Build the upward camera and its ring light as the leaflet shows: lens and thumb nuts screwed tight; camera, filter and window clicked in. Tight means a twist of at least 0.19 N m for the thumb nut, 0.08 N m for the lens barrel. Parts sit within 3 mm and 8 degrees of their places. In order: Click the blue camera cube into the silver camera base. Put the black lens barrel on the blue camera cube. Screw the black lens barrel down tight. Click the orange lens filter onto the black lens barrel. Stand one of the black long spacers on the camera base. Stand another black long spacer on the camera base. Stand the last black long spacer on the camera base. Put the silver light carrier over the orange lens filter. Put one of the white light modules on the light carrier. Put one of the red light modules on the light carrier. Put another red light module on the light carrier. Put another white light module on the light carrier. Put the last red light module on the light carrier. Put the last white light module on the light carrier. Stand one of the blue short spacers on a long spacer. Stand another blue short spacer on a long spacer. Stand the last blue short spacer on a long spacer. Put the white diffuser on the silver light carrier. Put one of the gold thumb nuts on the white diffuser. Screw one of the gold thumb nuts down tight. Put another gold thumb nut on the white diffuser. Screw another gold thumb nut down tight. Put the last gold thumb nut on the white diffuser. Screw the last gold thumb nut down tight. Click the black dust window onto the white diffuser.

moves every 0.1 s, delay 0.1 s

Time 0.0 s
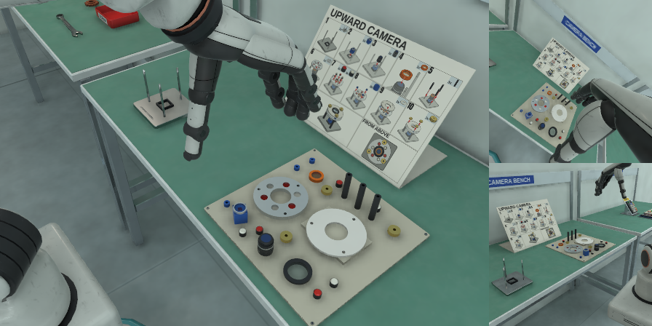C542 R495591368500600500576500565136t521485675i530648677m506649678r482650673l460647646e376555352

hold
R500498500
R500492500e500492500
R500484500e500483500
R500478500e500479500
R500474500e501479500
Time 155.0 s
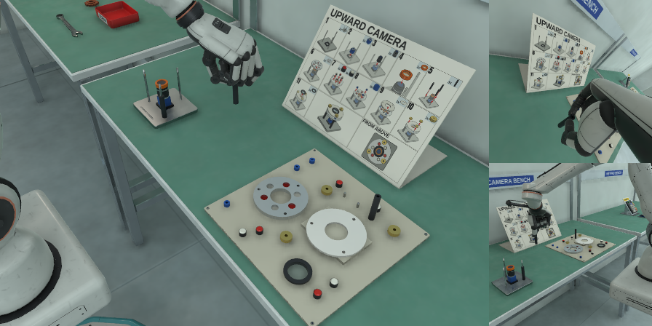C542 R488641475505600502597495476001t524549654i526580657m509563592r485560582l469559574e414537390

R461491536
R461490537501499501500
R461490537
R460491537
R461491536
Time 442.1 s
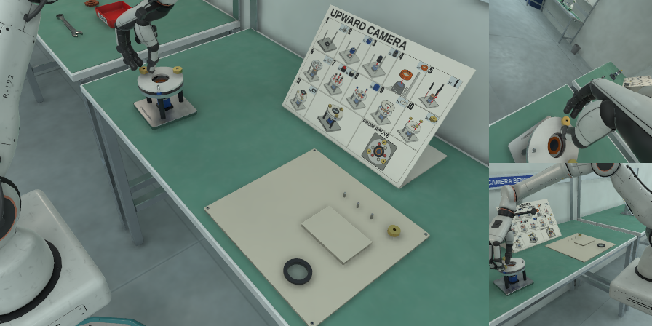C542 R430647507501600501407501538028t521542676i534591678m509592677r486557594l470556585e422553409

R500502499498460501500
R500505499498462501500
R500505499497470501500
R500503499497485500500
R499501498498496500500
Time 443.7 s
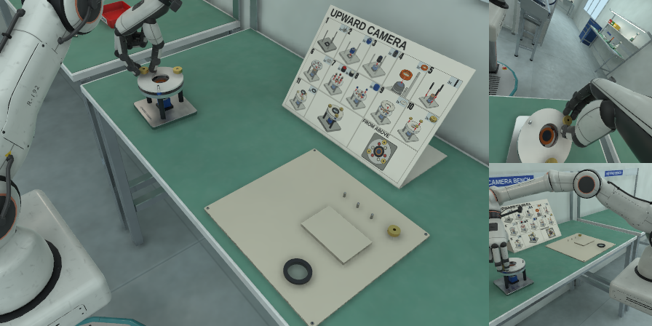C542 R430649508501600499400501509021t521543676i534585678m509585678r486557594l470556585e424562416

R501497498502542500500t501507499i499497499m500499499r500501498l500500498
R500497497502542500500t501511497i499494498m500496498r500500496l501500496
R500497498503542499500t501511497i499494498r500500496
R499497498503542499500i499494498m500495498r500500496l501501496
R499497498502538499500r500500496l501501496
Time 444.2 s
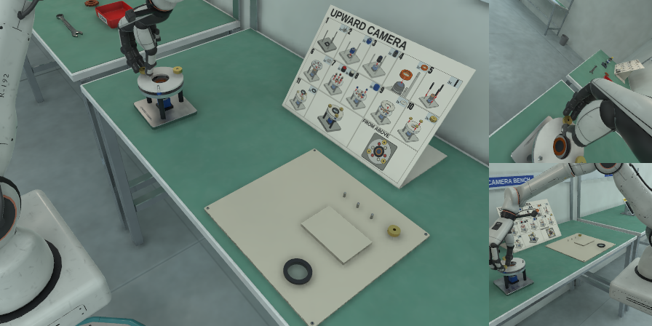C542 R430649507500600498437501578017t521547676i533584678m509584677r486557589l470556581e417543398

R499497499502534499500r500501496
R499496499502529499500r500501496l500501497
R499496499501525498500
R499497499501522498500r499501496l500501497
R499497499501519499500
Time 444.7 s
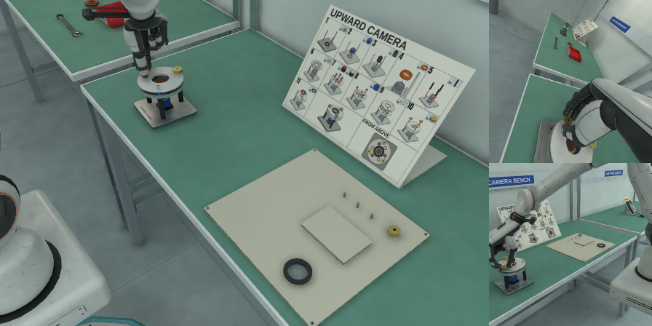C542 R429649507499600499490501599016t521546676i533584678m509584677r486558584l470558576e410536389

R499497499501516499500r499501497l500501497
R499497499501514499500
R499497499501514499500t503510497r500502499l500501499
R499497499500513499500
R500496499500512499500r500502499
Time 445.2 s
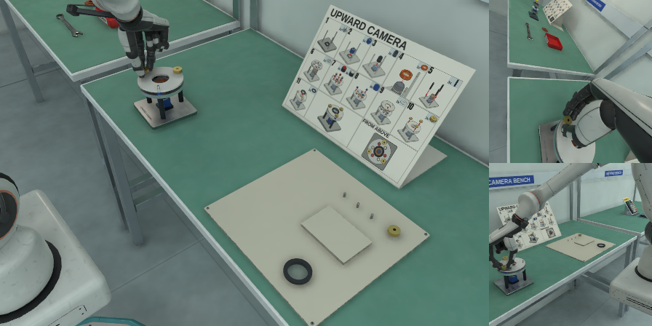C542 R429649507499600500520500598016t521547676i534584678m509584677r486559580l469559572e406535387

R500497499500513499500
R499496499500514499500
R499496499500515499500
R500496499500517499500
R500496500500521499500
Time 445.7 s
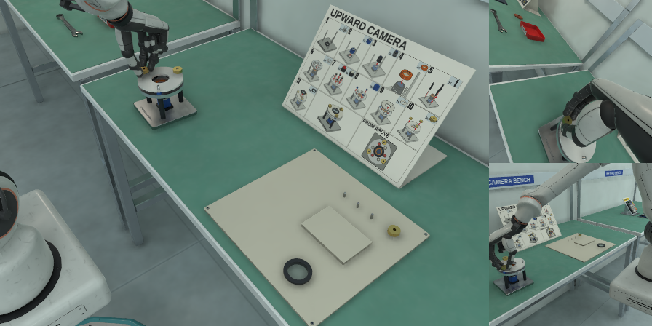C542 R430649507499600500545501589016t522547676i534585678m509585677r486561579l469559572e404535387

R499496500500527499500
R498496499500533499500
R498496499500538499500
R497497499500542498500
R497497500500544498500
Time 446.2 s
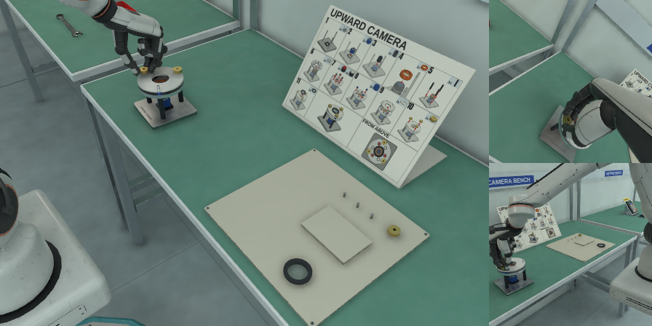C542 R429649507499600500587501548016t522547675i534585678m509585677r486561579l469559572e399539397

R497498500499543499500
R498498500499543499500
R498498500499542500500
R499499501499542500500
R499499500499541500500t501508499i499492498m499493498
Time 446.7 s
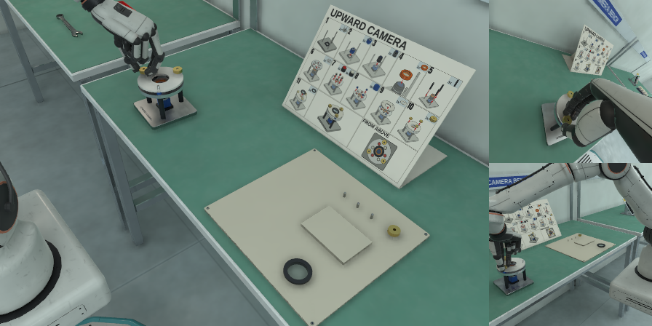C542 R429649508500600501595500469016t522548675i534585678m509585678r486561579l469559572e397556417

R499499500500538500500
R500500500500535500500
R501500499499531501500
R501500498500527501500
R501500498500519501500
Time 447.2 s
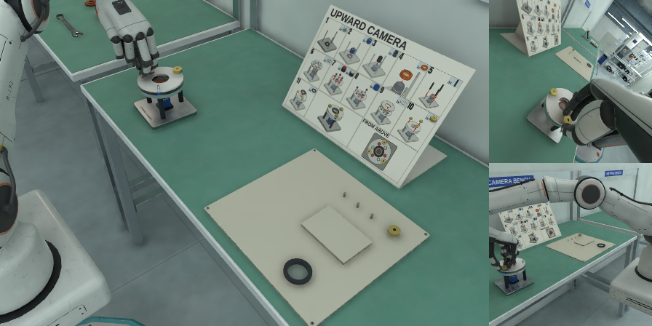C542 R429649508501600500556499417016t522548676i534585678m508585678r486561579l469559572e401579431

hold
hold
R500499498500500500500
Rm500495497
Rt501504499i499497499m500498499
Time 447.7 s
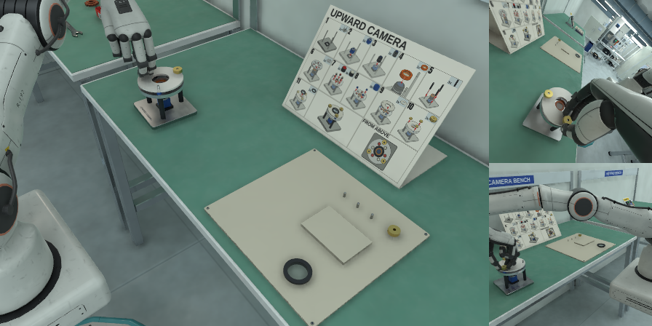C542 R430649508500600500545500411016t521547676i534584678m508584678r486561579l469559572e402583433

Rt500499500i500501500m500500501
R499498498500494500500m500501500
R499497499500484500500t500499500i500502500m500501500
R498495499500475500500t500498500i500502500m500502500
R498494499501468500500t500497500i500503500m500503500
R498494498501464500500t500496500i500505500m500506499r500497504l500500503
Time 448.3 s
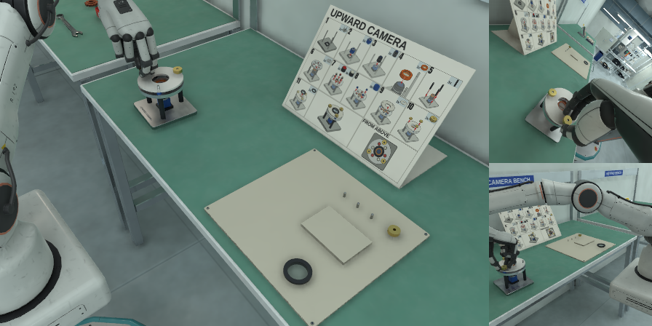C542 R429648508500600499568499427022t521544676i534588678m508587679r486561579l469559572e399569426

R498496498501461500500r500497509l500499505
R498497498501459500500t500499500m501502500r500497509l500498504
R499497497501458499500r500500503l501497507
R499496497501458499500i499500500r500500503
R499496497501457500500r500500503l501499505
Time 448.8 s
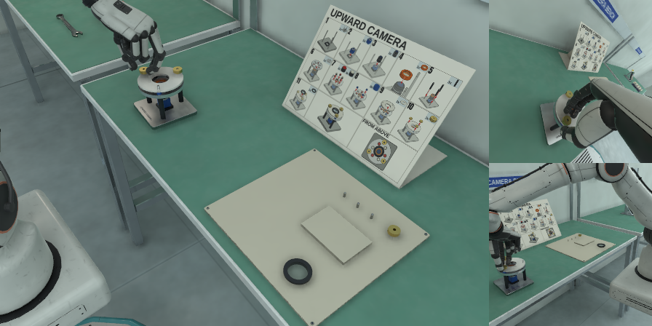C542 R429648508500600499600500494029t521541676i534592678m509592678r486557588l469556580e396546406

R501496497501456500500
R502497497501457500500r500500503l501500502
R502497498501459500500
R502498499501461500500r500500502
R502498499501466501500
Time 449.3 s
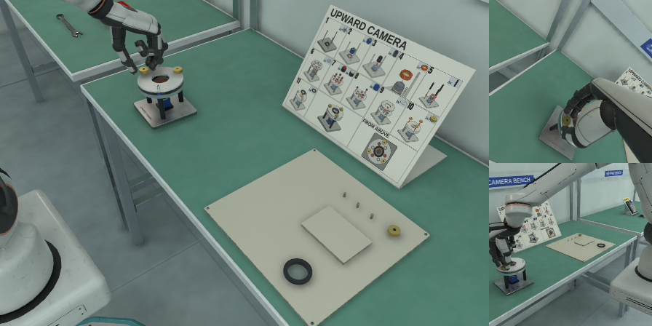C542 R429647507501600499572500569029t521541676i533592678m509592678r486557593l470556585e401535390

R502498498501474501500
R501498498501479501500
R501499498501482501500
R502499499501485501500
R501499499501487501500
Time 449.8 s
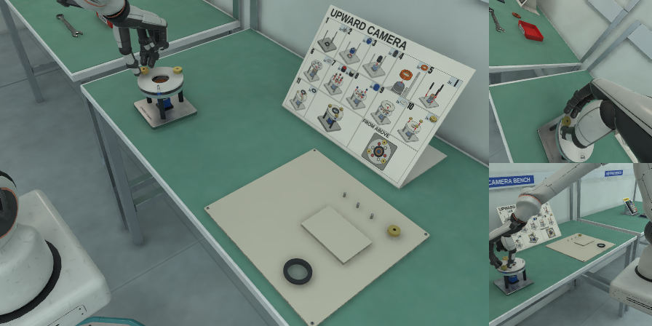C542 R429648507501600499535501594029t521541676i533592678m509592678r486557594l470556585e405534386

R501499499501487500500
R500499498500487500500
R501499499500488501500
R501499499500487501500
R500500499500485501500
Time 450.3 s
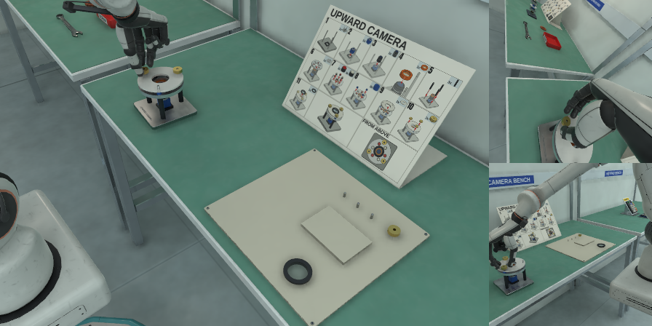C542 R429647507501600500512500599029t521541676i533592678m509592678r486557594l470556585e407535387

R500499499500484501500
R500499499500482501500
R501499499500479501500
R501499499500475501500
R501499499500471501500
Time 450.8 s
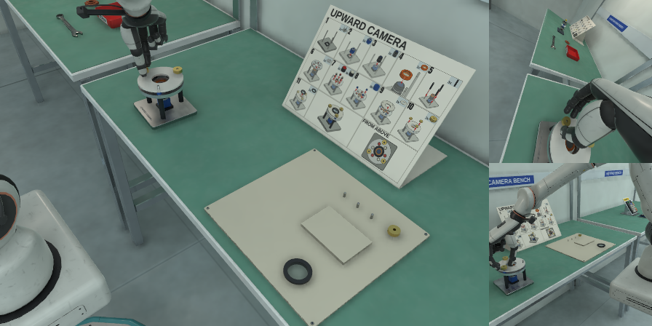C542 R429648507502600499476501597029t521541676i533592678m509592678r486557594l470556585e412537391

R501499498500466502500
R501500498500462502500
R501500499499459501500
R501500499499458501500
R501500499498458502500
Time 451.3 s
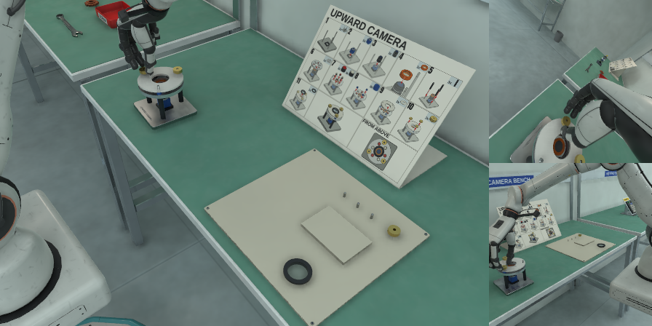C542 R430647508502600501419501559029t521541676i533592678m509592678r486557594l470556585e421549405

R500501499498459501500
R499502499498460501500
R499504498498462501500
R500505498497469500500
R500502499497485500500
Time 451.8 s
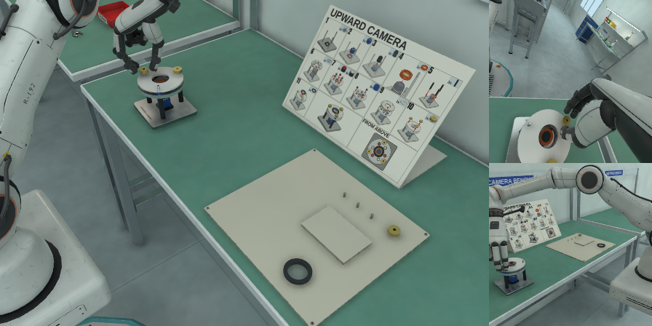C542 R430648508500600502401501487029t521541676i533592678m509592678r486557594l470556585e425571422

hold
hold
hold
hold
R500500498t500501500i500497500m500498500
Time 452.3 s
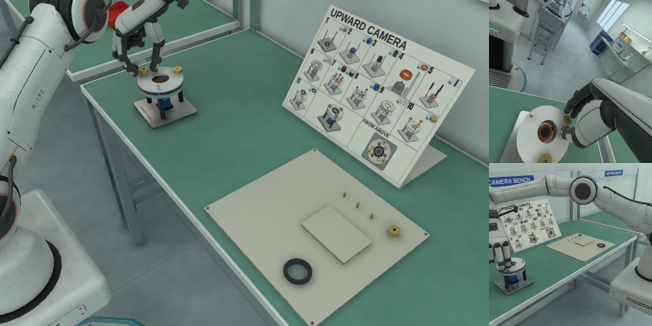C542 R430649508500600500402500480029t521541676i533592678m509592678r486557594l470556585e425574424

Rt500505500i500494500m500495500
R500499498i500494500m500495500
R500499498500502500500t500504500i500494500m500495500
R500498498500515500500t500499500i500494500m500495500
R500498499501529500500t500501499i500498499m500499499
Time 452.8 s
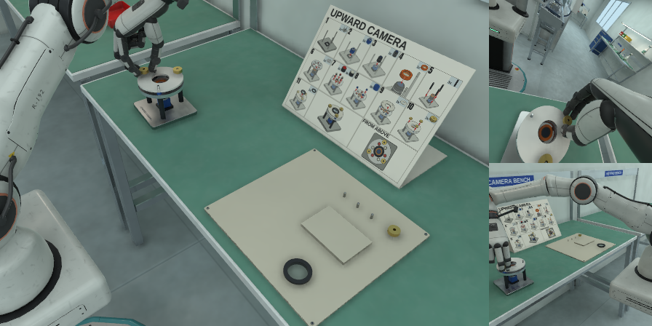C542 R430649508500600499401500484018t521545677i534585679m509586678r486557594l470556585e425571422

R500498499501538500500t501506498i500498498m499498498r500500499l500500499
R501498498502540500500t502512497i499496498m499496498r500500496l500500496
R501497498502542500500t502513497i499494498m500495498r500500496l501500496
R500497498502542499500r500500496l501501496
R499497498503541499500m500495498r500500496l501501496
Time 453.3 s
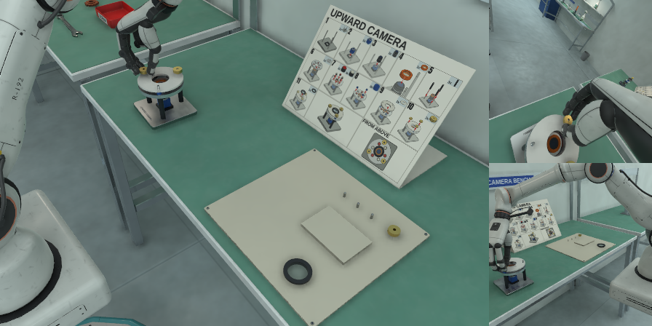C542 R430649507500600497416501554016t521547676i534584678m509585677r486557590l470556581e421549405

R499496498503541499500r500500496
R499496498502539499500r500501496l500501497
R499496499502535499500r500501496l500501497
R499496499502529499500
R499496499501525498500r499501497l500501497
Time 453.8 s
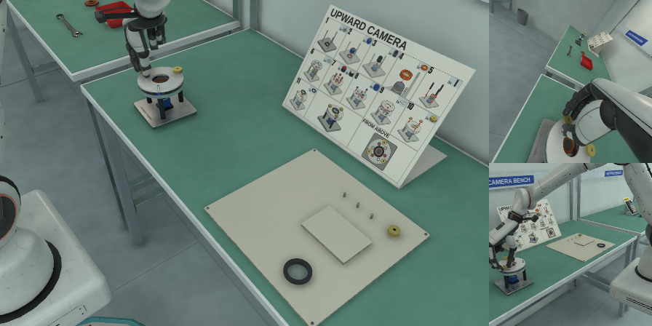C542 R429650507499600499472501596016t520547676i534584678m509585678r486557583l470558575e412538391

R499497499501522498500
R499497499501518498500r499502498l500501498
R499496499501516499500
R499497499501515499500
R499497499501513499500t503511497r500502499
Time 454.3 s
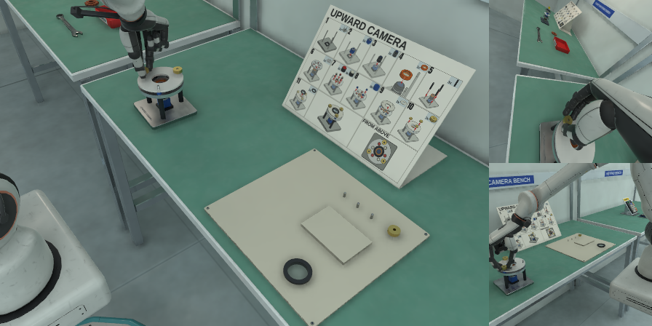C542 R429650507499600499510501600016t520547676i534584678m509585678r486559580l469559573e408535388

R499496499500512499500
R500496499500512499500
R500496499500513499500
R500496499500514499500
R500496500500515499500
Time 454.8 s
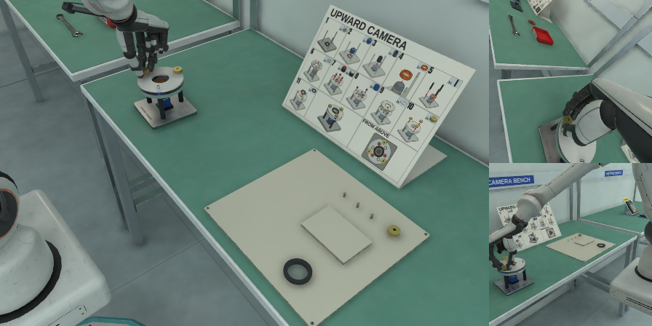C542 R429650507499600499534501594016t521548676i534584678m509585678r486561580l469559572e405534387

R500496500500517499500
R500495500500520499500
R499495500501526499500
R499495499501532499500
R498496499500537498500
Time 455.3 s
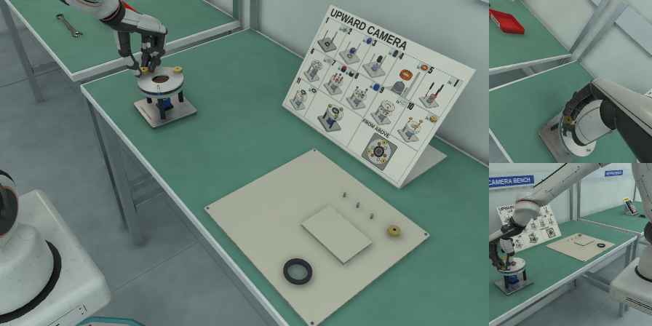C542 R429650507499600500568501573016t521548676i534584678m509585678r486561580l469559572e401536391

R497497499499541498500i498492498
R497497500499544499500
R498497500500543499500
R498498500499543499500
R498498500499543500500
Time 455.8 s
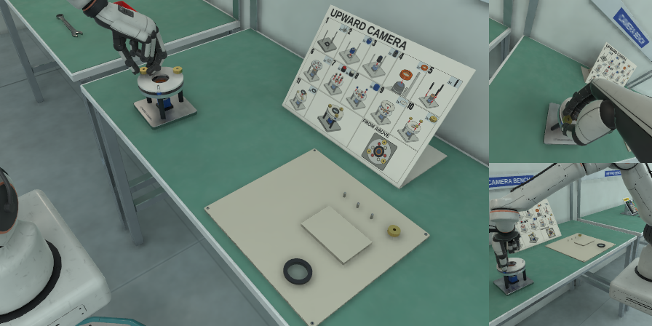C542 R429649507500600501600500503016t521548676i534585679m509586678r486561580l469559572e396548408

R499498500499542500500
R499499500499541500500
R500499500499538500500
R500499499500537500500
R500499498500531501500
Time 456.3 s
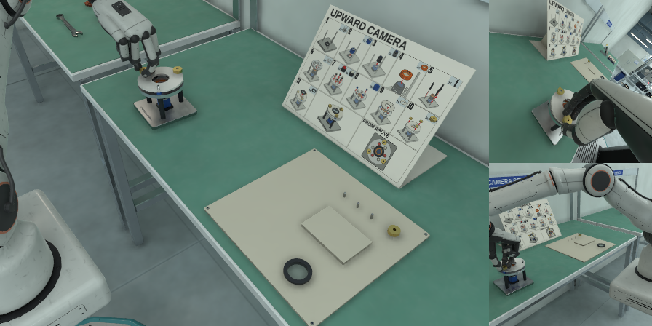C542 R429649508501600500573499432015t521548676i534585679m509586678r486561580l469559572e399570427

R501499498500526501500
R501499498500519501500
R500499498500509501500
hold
hold
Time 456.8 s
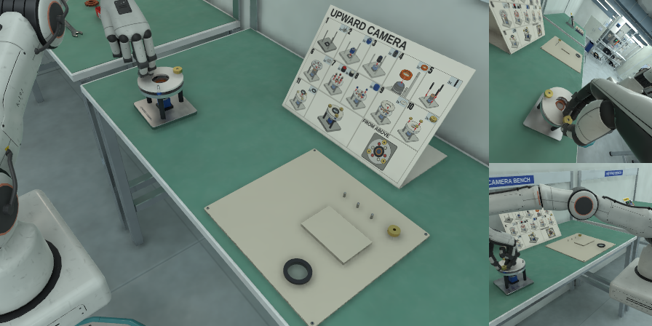C542 R429649508500600500545500411015t521548676i534584679m509585678r486561580l469559572e402583432

Rt502507498i498494498m500496498
R500498497500499500500t501502499i499498499m500499499
R499497498500490500500t500499500i500501500m500501500
R498495499500479500500i500502500m500502500
R498494499500472500500t500499500i500502500m500502500
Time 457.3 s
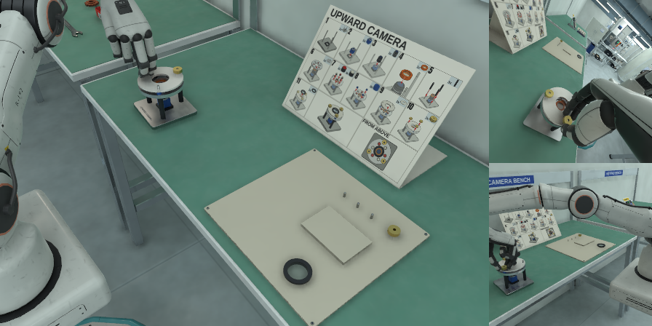C542 R429649508500600500555500416019t522546676i534586679m509586678r486561580l469559572e400576430

R498494499500467500500t500498500i500502500m500502500
R498495498501463500500t500496500i500505500m500504500r500499502l500499502
R498496497501460500500r500498506
R499497497501459500500r500498505l501497507
R499497498501458500500t500499500i500500499r500498509l501498505
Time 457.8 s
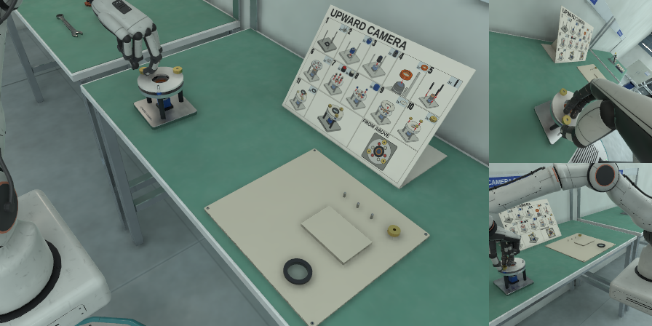C542 R429648508499600499595500470028t521543676i534592679m509591678r486559584l469558575e396552413

R499497497501458499500
R500497497501457499500r500499506l500500502
R500497497501456500500l500500502
R502497498501457501500r500500502l501500502
R502497499501460501500l501500502
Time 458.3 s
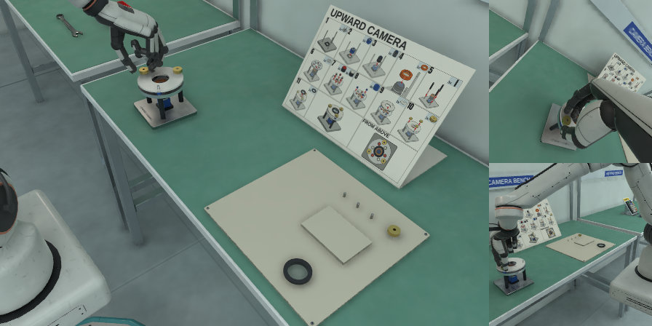C542 R429648507500600498587501549028t521542676i534592678m509591678r486557593l469556581e399537394

R502498499502463501500l500500502
R501498498502469501500l500500503
R502498498501476501500
R501498499501481501500
R501500498501484501500
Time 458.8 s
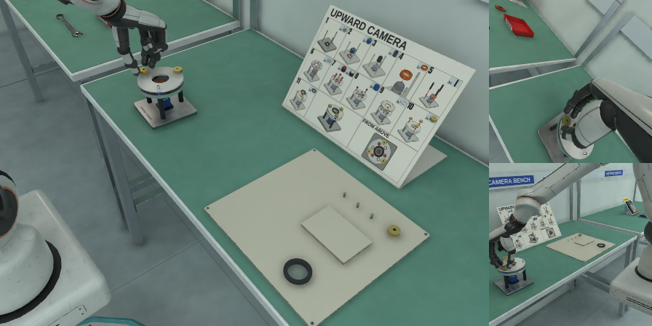C542 R429647507501600498544501590028t521542676i534592678m509591678r486557594l469556584e404534387

R501499498501486501500l501499500
R501499499501487501500
R500499499501488501500
R500499499501487500500
R501499499500487500500
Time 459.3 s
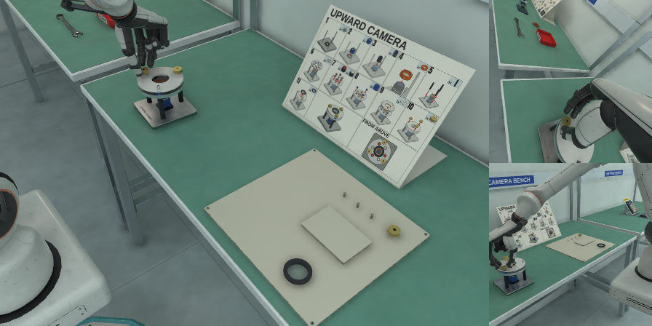C542 R429648507501600499519500598028t521542676i534592678m509591678r486557594l470555584e406534386

R501499499500487501500
R501499499500485501500
R500499499500483501500
R500499499500480501500
R501499498501478501500
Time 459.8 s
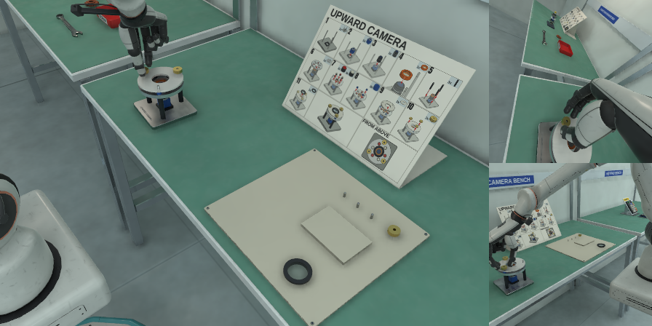C542 R429648507501600499490501599028t521542676i534592678m509591678r486557594l470555584e410536389

R501499499501474501500
R501499499500469501500
R501500499499464502500
R502500498499461502500
R502500498499459501500
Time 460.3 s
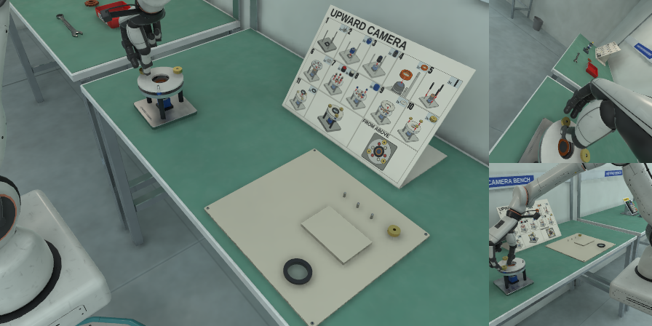C542 R429647507501600500436501577028t521542676i534592678m509591678r486557594l470555584e418544400

R501500499499459501500
R500501499498458501500
R500502499498460501500
R500503498498461501500
R500505498497463500500
